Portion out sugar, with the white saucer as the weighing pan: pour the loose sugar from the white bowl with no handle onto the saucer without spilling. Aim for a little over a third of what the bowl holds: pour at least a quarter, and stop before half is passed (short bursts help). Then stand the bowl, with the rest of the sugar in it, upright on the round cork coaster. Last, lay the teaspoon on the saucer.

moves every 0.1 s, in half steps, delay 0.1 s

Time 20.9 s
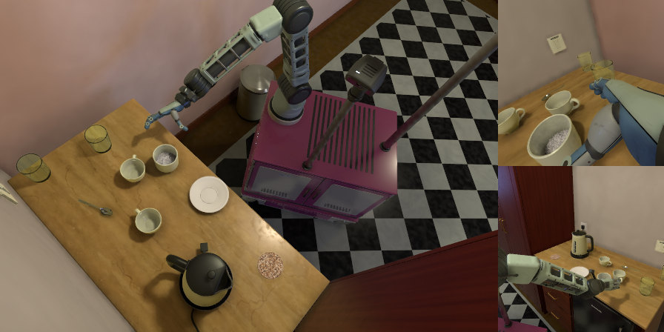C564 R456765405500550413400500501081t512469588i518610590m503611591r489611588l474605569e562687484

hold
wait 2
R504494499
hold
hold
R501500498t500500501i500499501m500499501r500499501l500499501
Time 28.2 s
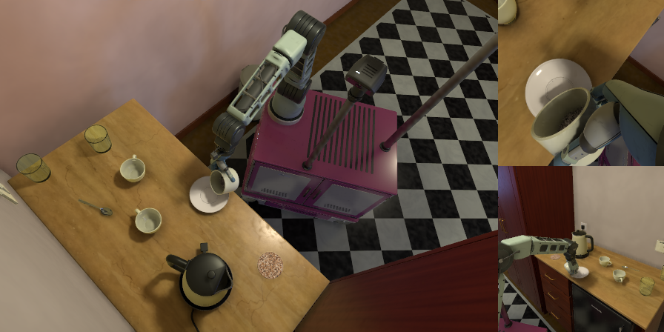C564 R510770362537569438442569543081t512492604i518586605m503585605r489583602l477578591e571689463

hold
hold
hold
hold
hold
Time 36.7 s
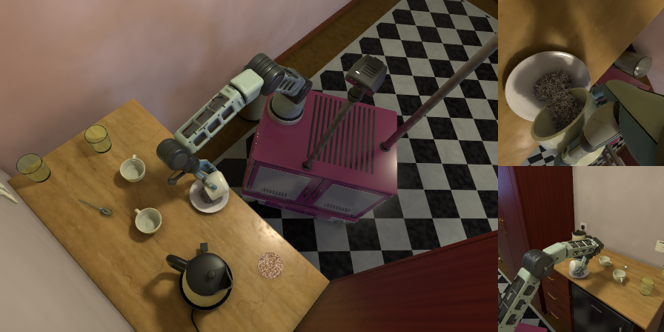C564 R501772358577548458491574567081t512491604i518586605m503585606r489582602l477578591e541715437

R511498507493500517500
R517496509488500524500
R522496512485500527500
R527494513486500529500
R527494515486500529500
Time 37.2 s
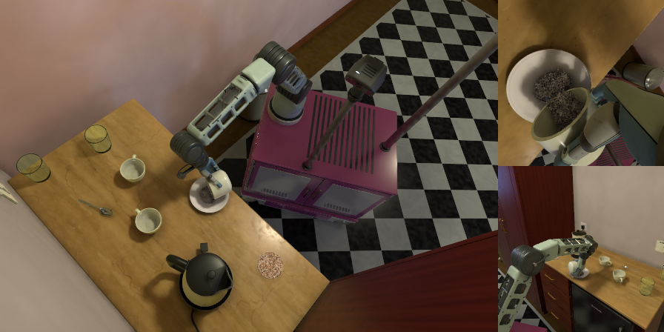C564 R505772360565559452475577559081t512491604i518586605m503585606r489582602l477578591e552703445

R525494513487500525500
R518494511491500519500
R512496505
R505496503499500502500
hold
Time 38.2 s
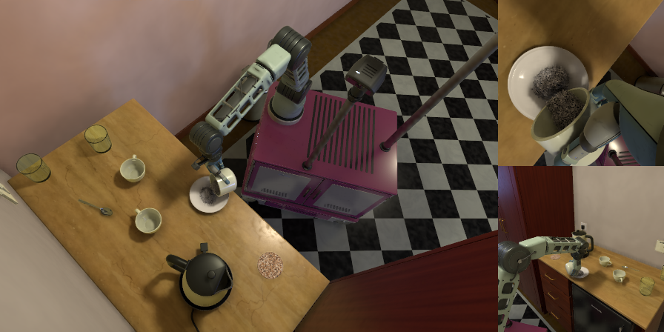C564 R508772362557563448464576554081t512491604i518586605m503585606r489582602l477578591e560697452

hold
hold
R499494504495494506500
R497492509491486511500
R496490514486480515500
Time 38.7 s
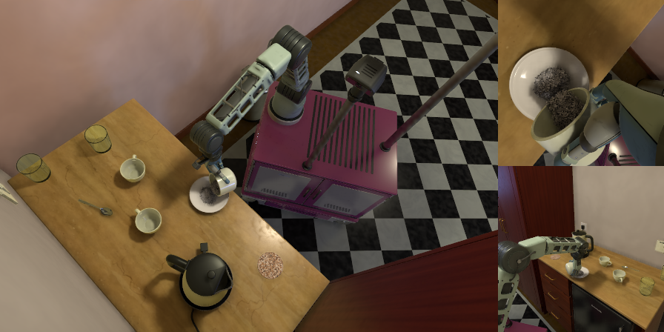C564 R508772363557564448460576551081t512491604i518586605m503585606r489582602l477578591e560697452

R496488514482476516500
R496486516482474516500
R494488516482474518500
R493488517480474518500
R494488514482474518500
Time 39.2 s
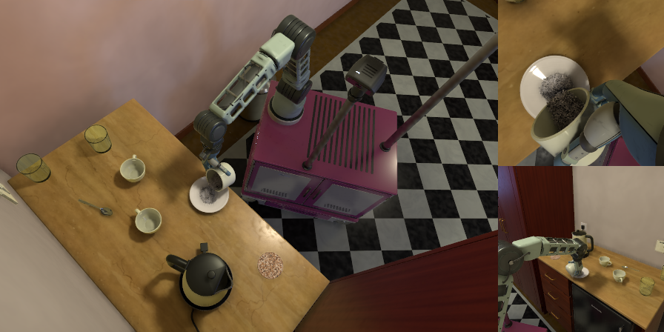C564 R506769367559565451439575526081t512491604i518586605m503585606r489582602l477578591e563693460

R494486516482476518500
R496488516482474516500
R496488514480474516500
R497488509480474516500
R502488501480476516500
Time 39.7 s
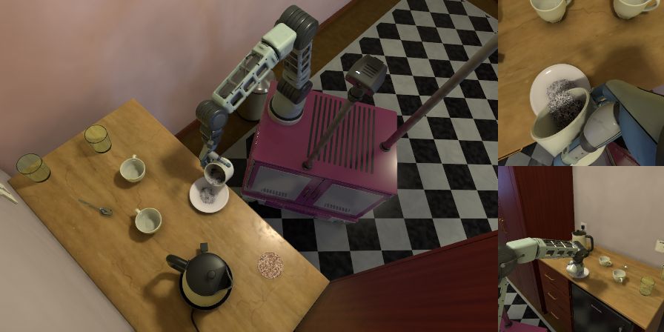C564 R504767371560566454425566496081t512491604i518586605m503585606r489582602l477578591e565689468

R509492489479476515500
R523494466478476511500
R534496446475478507500
R545500428474480504500
R553502417473480502500
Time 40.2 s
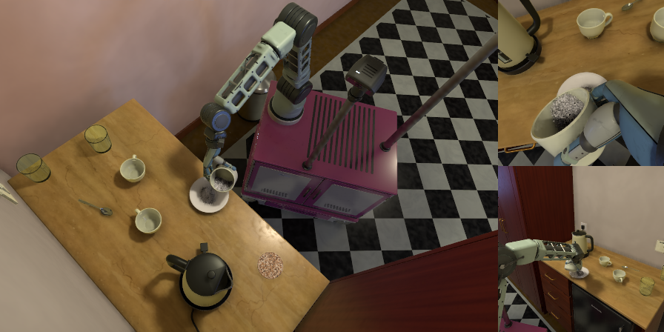C564 R511766359564561454423552462081t512491604i518586605m503585606r489582602l477578591e564689469

R555502412471480502500
R555502412471480502500
R555502412473480502500
R555502411473480500500e461528460
R555502411471480500500e458532456
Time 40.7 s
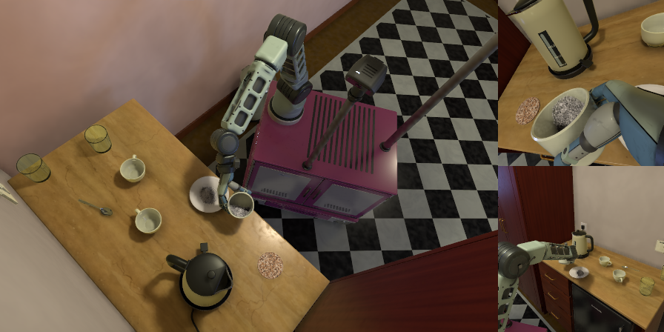C564 R524767337571552453431539439081t512491604i517586605m503585606r489582602l477578591e557694463

R555502411471480502500
R553502411473480502500
R555502411473480502500
R557502410471480502500
R555500412471480500500i499474503m501478499r501489501
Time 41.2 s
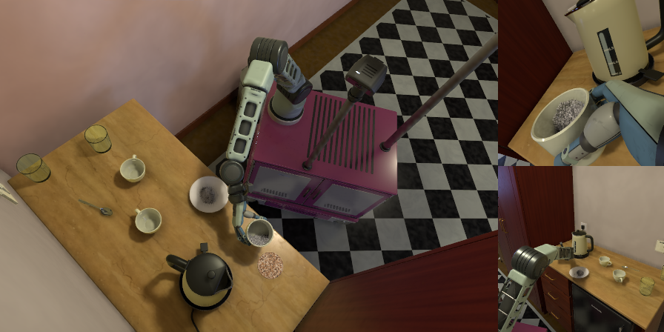C564 R539768312580541456445519419081t512491604i517586605m503585606r489582602l477578591e544705450

R552502416473480500500
R548508423475482501500
R533526448484488501500
R518542476492494500500
R506540492
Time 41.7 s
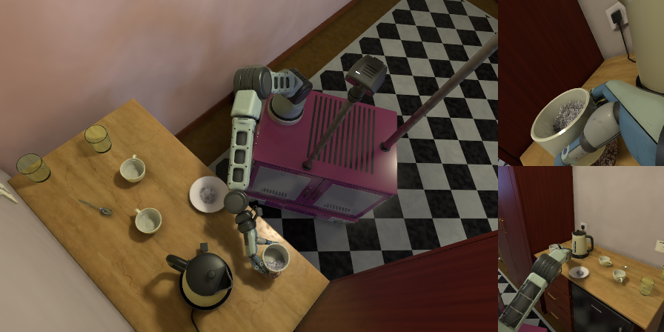C564 R551773293586533461458501409081t512491604i517586605m503584606r489582602l477578591e532723434

R502532499
R502524501
R502516501
R501508502
hold
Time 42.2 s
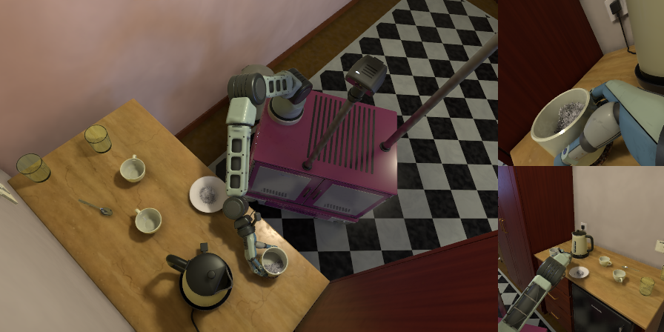C564 R551781292586533461458500409081t512491604i517586605m503584606r489582602l477578591e528729432

hold
hold
hold
hold
hold
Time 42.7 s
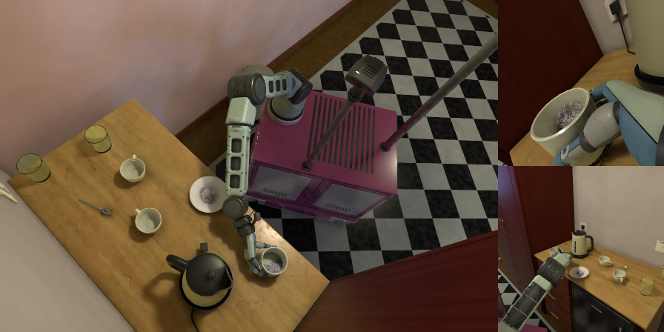C564 R551781292586533461458500409081t513491604i517586605m503584606r489582603l477578591e528729432

hold
hold
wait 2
R502500501t499526503i500488502m500489500r500495501l500501500
Rt499500500i500499500m500499500r500500501l500501500
Rt500499499i500501499m500502500r500502500
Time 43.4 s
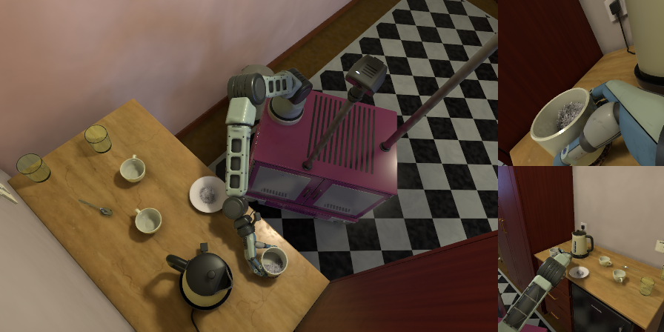C564 R551781292586533461458500409081t513491604i517586605m503584606r489582603l477578591e527730432

Rt500498498i500503499m500503500r500503500l500502499
R503500503t500497498i500504499m500504500r500504500l500504498
R501498504t499493496i500510495m500510496r500512496l500510495
R490488507t500487493i500516490m500516491r500517492l498523483
R478476511t499483488i500516488m500517488r500523486l497525480
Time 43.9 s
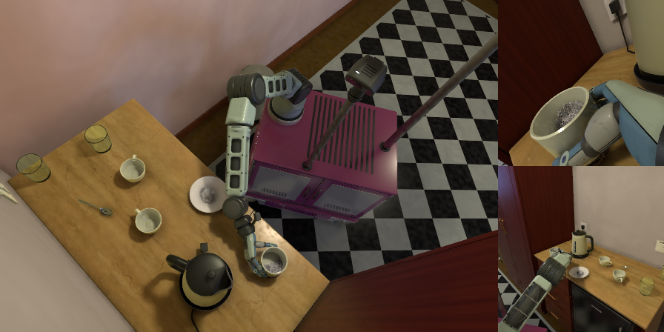C564 R551782292586533461458500409081t513486601i518592603m504590605r489588602l477580590e527730432

R467462516502504506500t499488491i500515489r500517488
R465450521506508513500t500494494i500511491m500509493
R476444518510512518500t501498497i500504495m500506496l499503496
R486446510513516523500i500501498
R492446507516518525500
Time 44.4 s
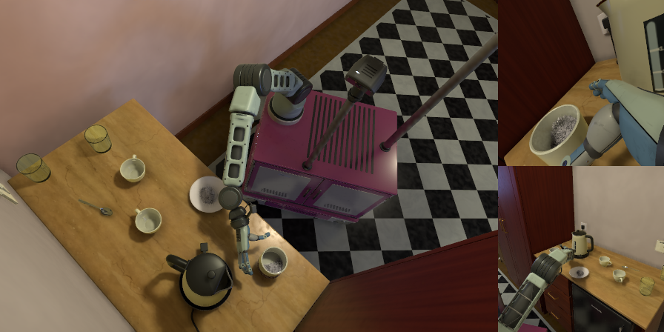C564 R543772296581541458453501411081t512470590i518611590m503609592r489611588l474605570e534720437

R494446508513518523500
R496456507510516520500
R497470505508510514500
R499482502505506509500
hold
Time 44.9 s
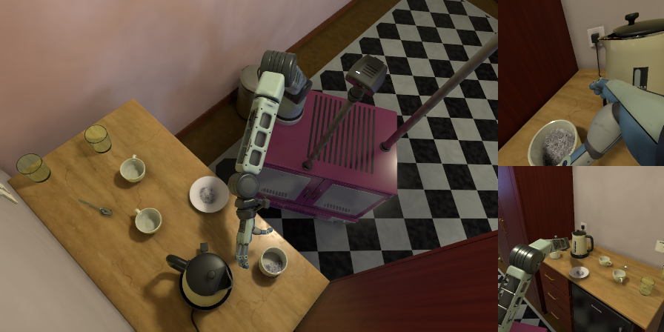C564 R540761297565560453441500419081t513469589i518610590m503611591r489611588l474604571e553707438

R502498501500500500500
hold
hold
Rt499501502i499497503m500494503r500499501
Rt500507507i497491508m500467506r500479509l500495506
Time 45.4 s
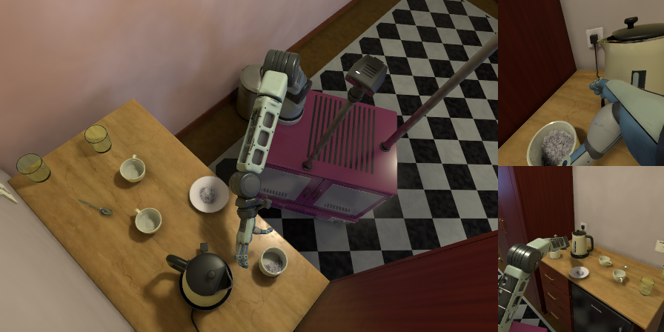C564 R540760297563562453440500420081t513469589i517610590m503610592r489611588l474604571e554707438

Rt500514511i496484512m500438492r500443503l503467518
Rt501517512i496482512m501436472r501430480l506437505
Rt501515508m502457466r502445460l507435476
Rt500509504m502483476r502475464l505460464
Rl503488474
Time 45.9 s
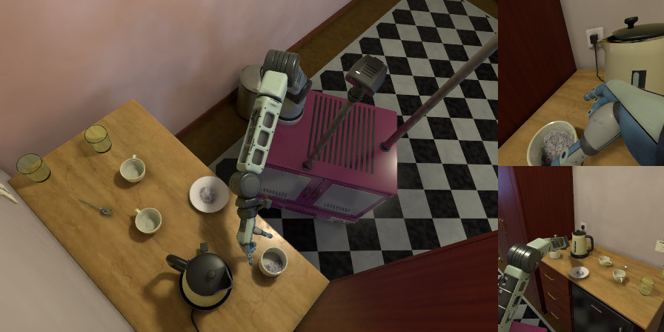C564 R540760297563561453440500420065t514487602i513591603m505539568r491536567l481536569e554707438

Rl501499492
Rl501500498
R501498502t500505501i500495501r500500499l500500496
R490496509501500504500t500510499i500487497
R477494520502500508500t500514494i500482489
R458492534507500515500t500514488i500485487
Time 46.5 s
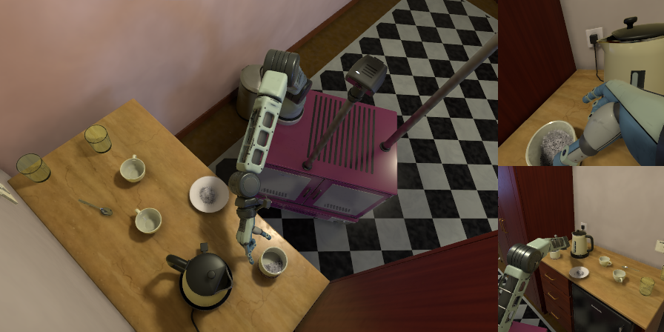C564 R539760298563562453440500420054t513494604i513584604m505536563r491534556l482533551e554706439

R437492546510498520500t500511488i501490490
R425488556511498524500t500511492i501490497
R420490560512500526500t500511496i501490499
R418490560512498528500t501510499i501490500e508486519
R413490559512498528500t501509500i500495500
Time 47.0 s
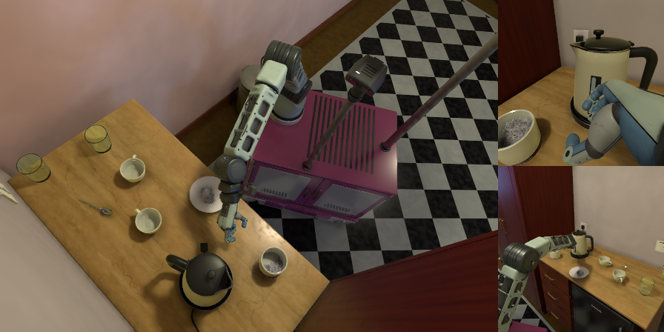C564 R521759311550577460441496419023t513514591i514562592m505536563r491534556l482533550e555703444

R415490557513498530500t500501500i500499500
R412492554513500530500t500506497i501492496m500500498r500500498l500501499
R411496550512500528500t500498500i500499500m500500499r500499500l500501500
R407500545512498528500t501502500r500500501
R405500539513498530500t501506499i501495499r501500500l501500500
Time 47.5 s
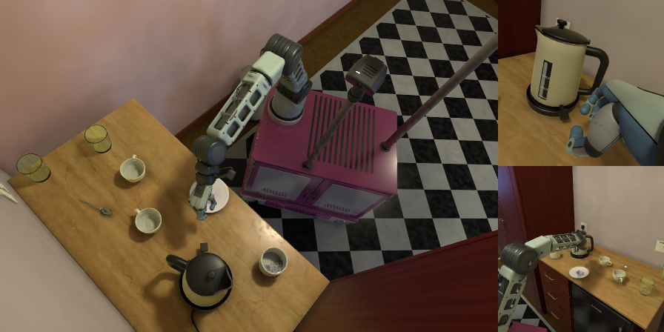C564 R495758326528591471444491417010t514522589i515553590m505536561r492534555l482533549e553701448

R404502535513500530500t500501500i500501500m500500501r500501500l500499500
R404506529512500528500
R403508525512498528500t500498501i499504502
R401510519513498530500
R400510515511500530500e470536469
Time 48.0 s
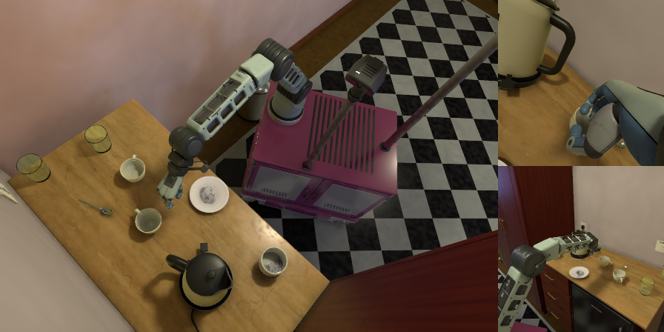C564 R467760335503598483449487415011t514523590i515555591m505536562r492534555l482533550e546706445

R400514513511500528500
R403514510512498528500
R399514511512498528500
R399514511511500528500
R399514511511500530500
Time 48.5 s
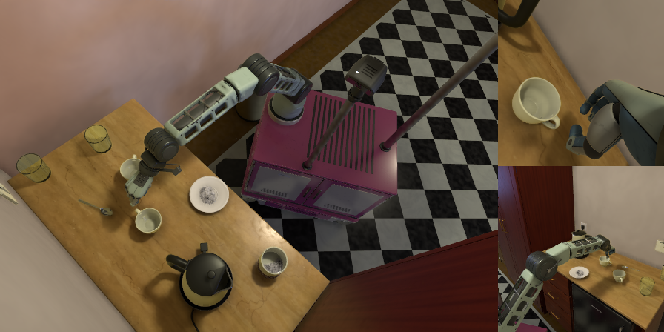C564 R438764339476597494454484412010t515523591i514556592m505536562r492534555l482532550e535718437

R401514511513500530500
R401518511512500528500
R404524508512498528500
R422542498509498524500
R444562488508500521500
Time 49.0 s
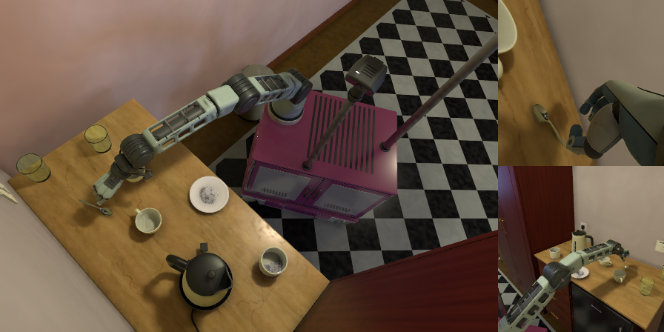C564 R409770342452587505460483410010t515523591i514556592m505536562r492534555l482532550e521738431

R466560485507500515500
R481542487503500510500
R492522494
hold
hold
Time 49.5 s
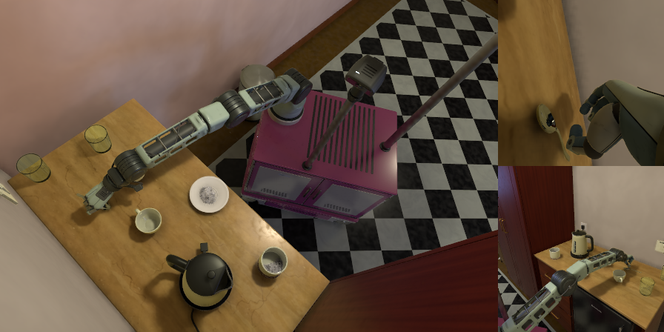C564 R399784339442581509462483409010t515523591i514556592m505536562r492534555l482532550e515752426

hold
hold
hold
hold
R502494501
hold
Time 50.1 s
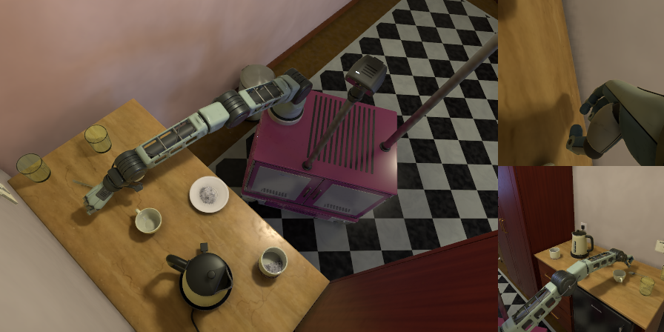C564 R399783339442581509462483409010t515523591i514556592m505536562r492534555l482532550e515752426

hold
R501494510497502497500
R498492520493506490500
R495490531487510485500
R494492535484512480500
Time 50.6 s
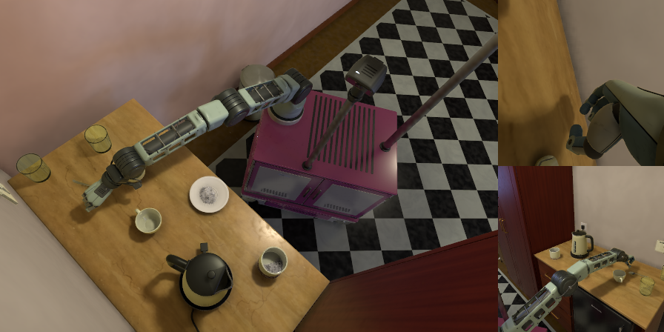C564 R398783342447584508458482411010t515523591i514556592m505536562r492534555l482532550e515751427

R491492538482514476500
R487496539482516476500
R488498537483514478500
R486502536483514478500
R481506535483514478500
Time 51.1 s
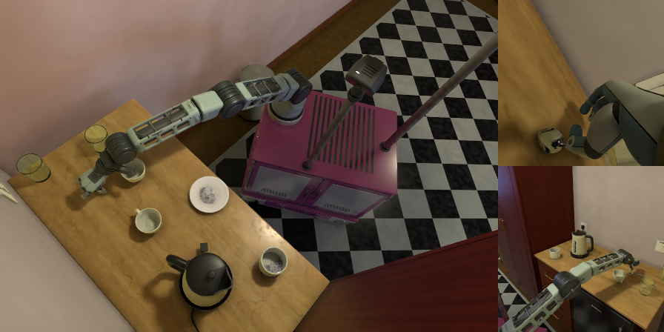C564 R396783351466594499442478421010t515523591i514556592m505536562r492534555l482532550e511749434

R481508533483514478500
R485506527486512481500
R491504517490508488500
R497498509494504495500
hold
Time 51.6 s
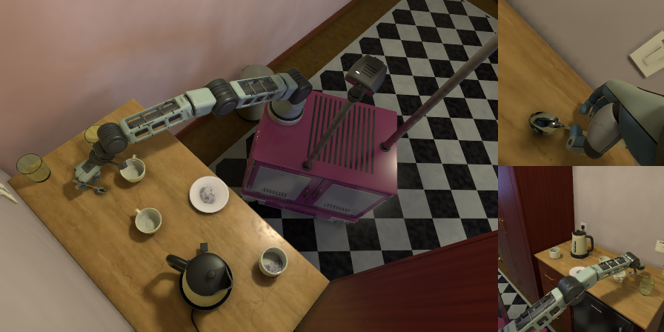C564 R392785358481598489431479431010t515523591i514556592m505536562r492534555l482532550e505753438

R502496501
R502498501500500500500
hold
hold
R502496499
hold
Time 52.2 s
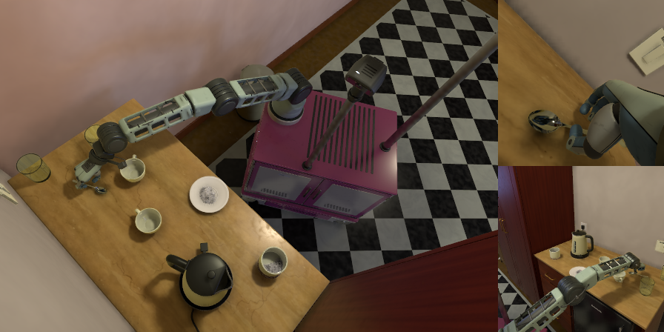C564 R392786358482598489431479431010t515523591i514556592m505536562r492534555l482532550e505752439

hold
hold
R502506501
R504516501
R504520501
R502518501
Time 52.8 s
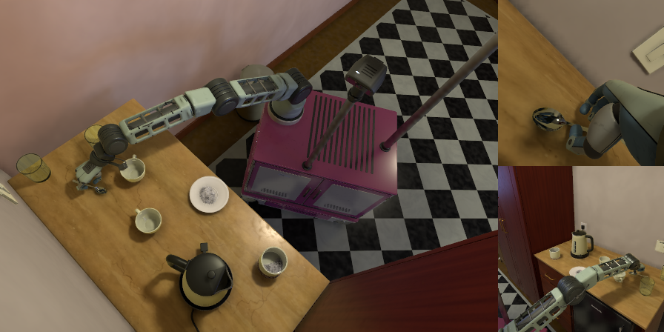C564 R392788358482598489431479431010t515523591i514556592m505536562r492534555l482532550e505752439

R501514502
R502512501
R502506501
hold
hold
